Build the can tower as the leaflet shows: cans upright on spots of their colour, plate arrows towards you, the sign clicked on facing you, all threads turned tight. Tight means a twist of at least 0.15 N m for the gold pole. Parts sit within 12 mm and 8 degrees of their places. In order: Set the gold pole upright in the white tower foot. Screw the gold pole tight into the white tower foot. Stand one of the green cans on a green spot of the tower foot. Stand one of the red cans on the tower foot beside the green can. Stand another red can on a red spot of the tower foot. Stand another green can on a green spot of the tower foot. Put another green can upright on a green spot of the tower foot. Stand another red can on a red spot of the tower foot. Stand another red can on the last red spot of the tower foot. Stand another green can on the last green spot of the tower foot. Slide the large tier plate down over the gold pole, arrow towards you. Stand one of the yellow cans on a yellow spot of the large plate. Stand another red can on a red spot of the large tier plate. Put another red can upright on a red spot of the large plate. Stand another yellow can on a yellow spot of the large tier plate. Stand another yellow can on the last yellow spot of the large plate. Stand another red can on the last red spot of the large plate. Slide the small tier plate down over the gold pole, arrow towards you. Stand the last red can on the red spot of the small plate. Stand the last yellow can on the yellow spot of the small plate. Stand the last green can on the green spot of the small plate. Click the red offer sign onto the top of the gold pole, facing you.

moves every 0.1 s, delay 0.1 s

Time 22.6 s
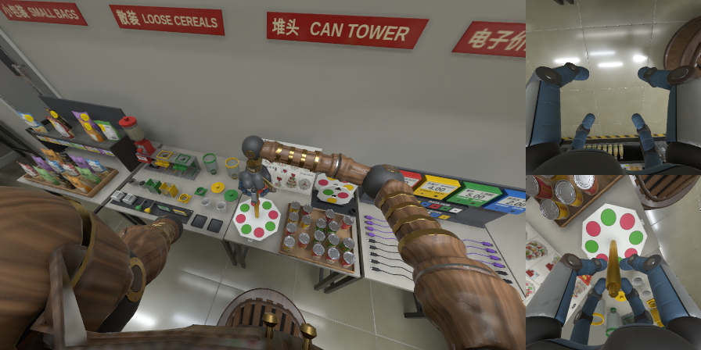C550 R489671364500600500401500489038t500471679i529500679m500529678r471500679e587603328 L310728285500600500589500545120t500570679i569500679m500431679r431500679e410656314

R500499499500452500500
R501499499500452500500
R501499499500451500500e499487504
R501499499500451500500
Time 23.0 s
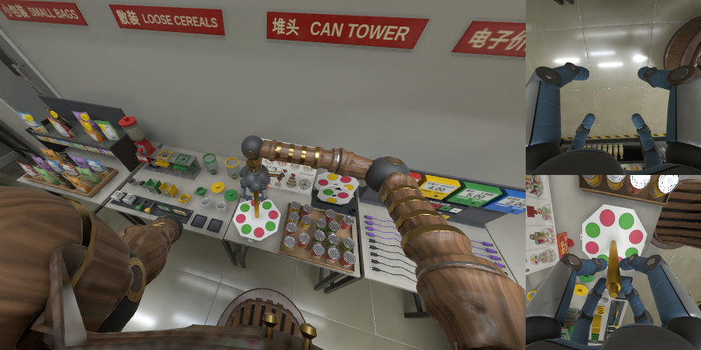C550 R489671364500600500428500431038t500471679i529500679m500529678r471500679e588598330 L310728285500600500589500545120t500570679i569500679m500431679r431500679e410656314

R501499498500452501500
R501499498500452501500e499489503
R501499499500452500500
R501499499500452500500
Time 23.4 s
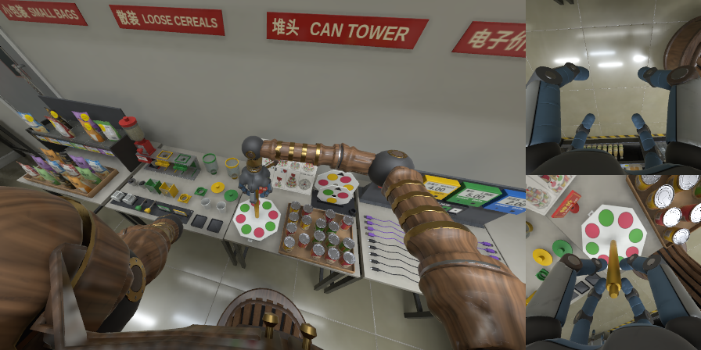C550 R489672364500600500493500400038t500471679i529500679m500529678r471500679e588593331 L310728285500600500589500545120t500570679i569500679m500431679r431500679e410656314

R500500498500451500500e498490503
R501499499500451500500
R501498499500455500500
R501499499500472501500
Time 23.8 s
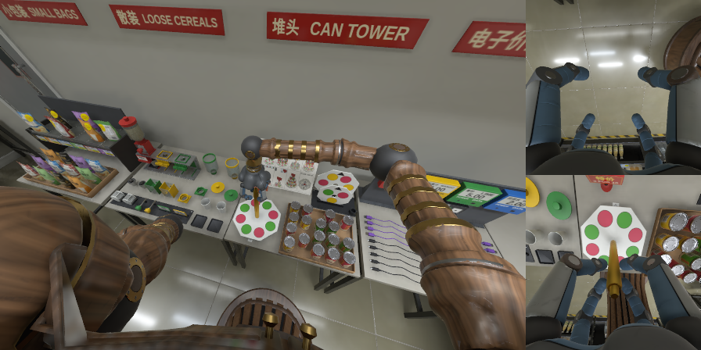C550 R489671364500600500568500427038t500471679i529500679m500529678r471500679e588588332 L310728284500600500589500545120t500570679i569500679m500431679r431500679e410656314

hold
hold
hold
hold
Rt500502500i497500500m500498500r502500500
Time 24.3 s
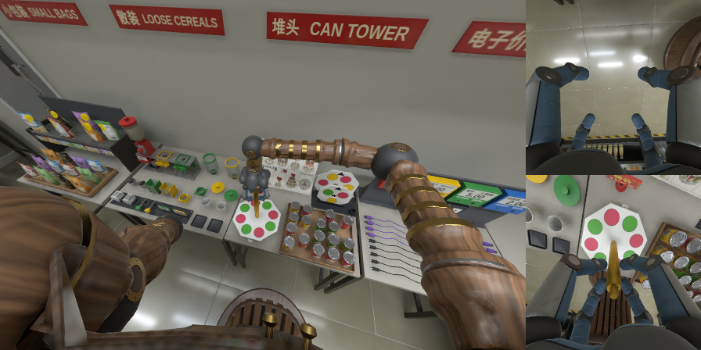C550 R489671365500600500574500433038t500471679i529500679m500529678r471500679e588588332 L310728285500600500589500545120t500570679i569500679m500431679r431500679e410656314

Rt500508500i492500500m500492500r508500500
Rt500503500i496500499m500497499r504500499
Rt500511495i483500492m500483492r517500492
Rt500503500i496500500m500497500r503500500
R501499498500501500500i503500502m500504502r498500502
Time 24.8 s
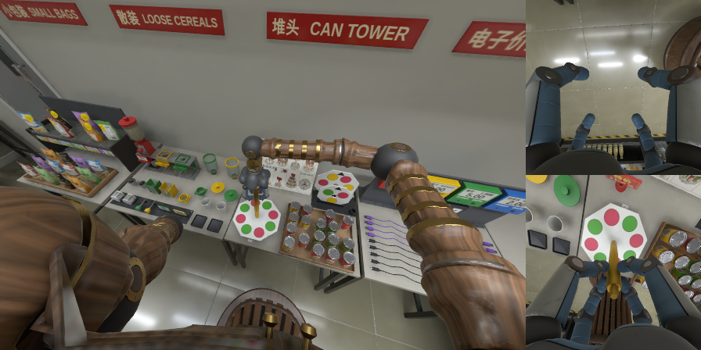C550 R489671365500600500574500432025t500478678i521500677m500522677r479500677e588588332 L310728285500600500589500545120t500570679i569500679m500431679r431500679e410656314

R501499498500505500500t500502499i493500497m500493497r507500497
R501500499500511500500t500514490i476500484m500476485r523500485e497500501
R501500499500526500500t500517489i473500482m500473483r526500483
R500499499500540500500m500477485
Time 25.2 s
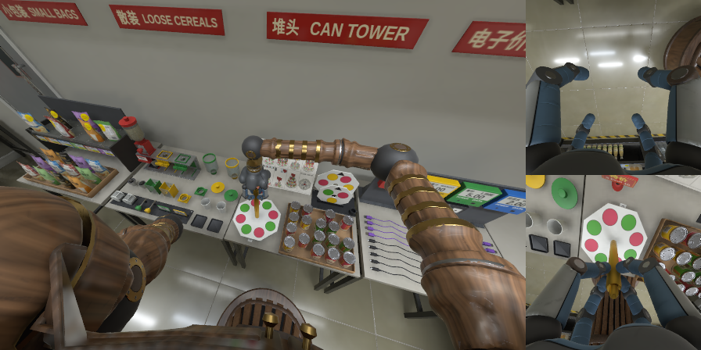C550 R489672364500600500568500426020t500481677i520499677m500520677r481500677e588588332 L310728285500600500589500545120t500570679i569500679m500431679r431500679e410656314

R500498499500546500500t500517490i473501482m499474483r526500483e497508499
R501498499500548500500t500519487i469501478m499471479r530499479
R501498499500548500500t500522485i465501475m499467476r533499476
R500498498500547499500e498509498
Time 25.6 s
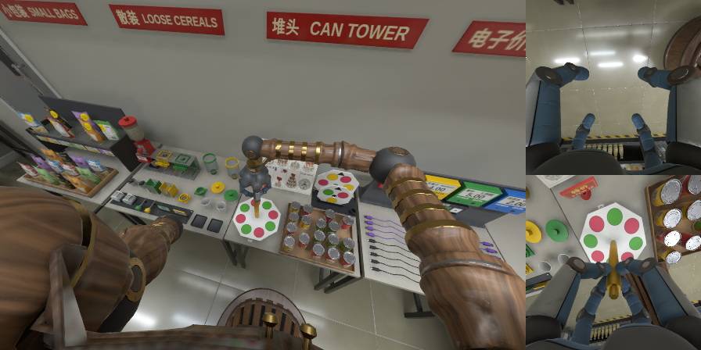C550 R489672364500600499508500400018t500482676i519499677m501520676r481500676e588592331 L310727285500600500589500545120t500570679i569500679m500431679r431500679e410656314

R500498498501547499500
R500498499501548500500e497510498
R500498499500548500500
R500498499500547500500e496511498
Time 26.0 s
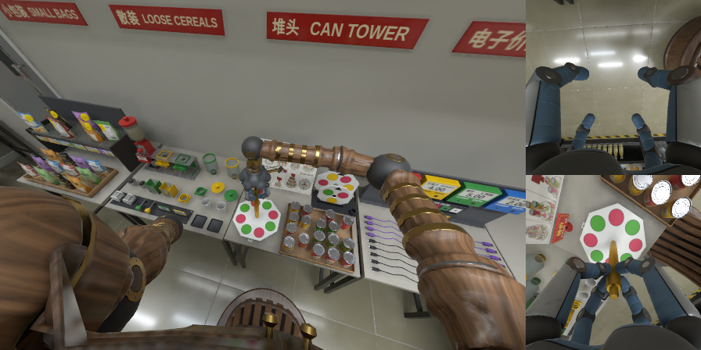C550 R489672364500600500440500420018t500482676i519499676m501519676r482500676e588597330 L310728284500600500589500545120t500570679i569500679m500431679r431500679e410656313

R500498498500547500500
R500498499500547500500
R500498499500548500500e496511497
R500498498501548500500
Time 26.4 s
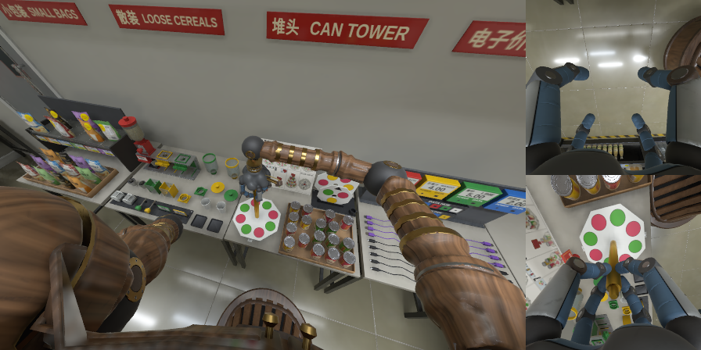C550 R489672364500600499402500480018t500482676i519499676m501519676r482500676e587603328 L310727284500600500589500545120t500570679i569500679m500431679r431500679e410656314

R500498499501548500500
R500498499500549500500e494514496
R500498499500550500500i466502475m498468477r533498476
R500498499500550500500
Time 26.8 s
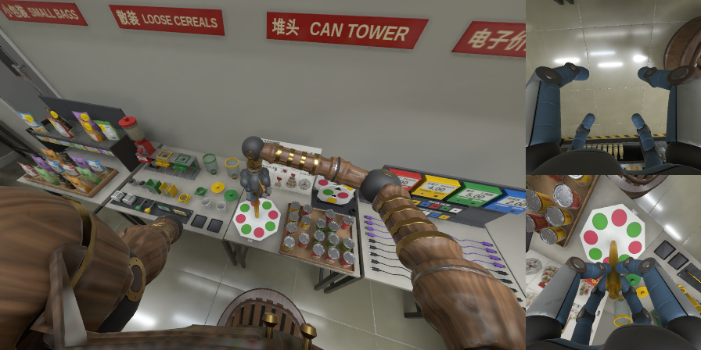C550 R489672364500600500414500551018t500482676i519499676m501519676r482500676e586609326 L310728285500600500589500545120t500570679i569500679m500431679r431500679e410656314

R500498499500549500500e493515495
R500498499501549500500
R500497499501550500500e492516494
R500498499500550500500
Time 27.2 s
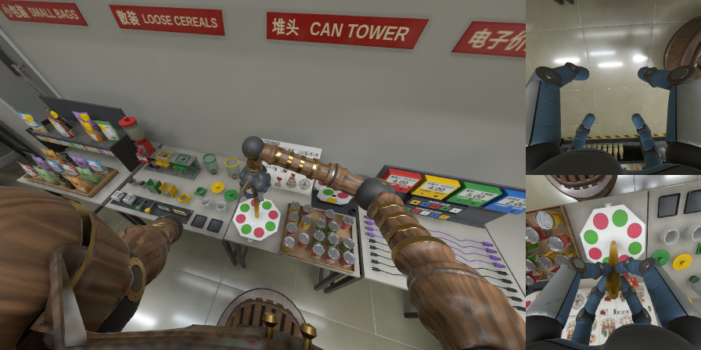C550 R489672364500600500473500596018t500482676i519499676m500519676r481500676e584616323 L310728285500600500589500545120t500570679i569500679m500431679r431500679e410656314

R500498499500550500500e490515494
R500497499501550500500
R500498499501550500500
R500498499500550500500e488516492
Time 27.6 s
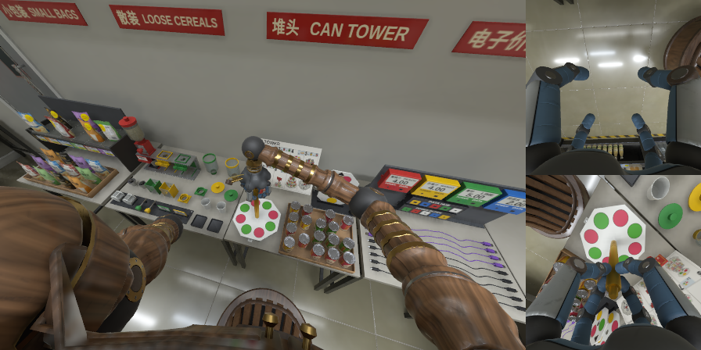C550 R489672364500600500555500584018t500482676i519499676m500519676r481500676e580627318 L310728285500600500589500545120t500570679i569500679m500431679r431500679e410656314

R500497499500551500500
R501498499501552500500e487516492
R501498499501549499500
R500498499500530499500
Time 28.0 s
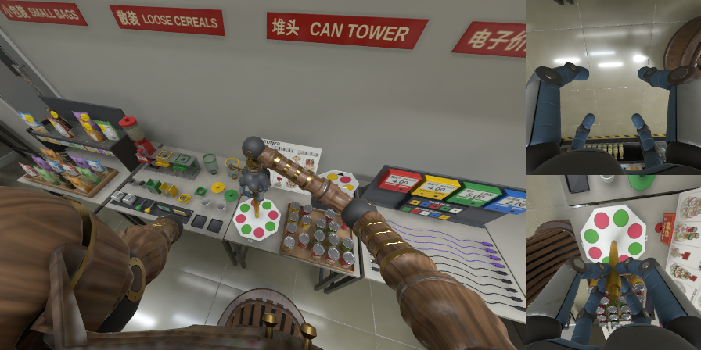C550 R489672364500600500595501530018t500482676i519499676m500519676r481500676e576632315 L310728285500600500589500545120t500570679i569500679m500431679r431500679e410656314

R501498499500510500500
R501497499t500521486m499467476r533497475
hold
hold
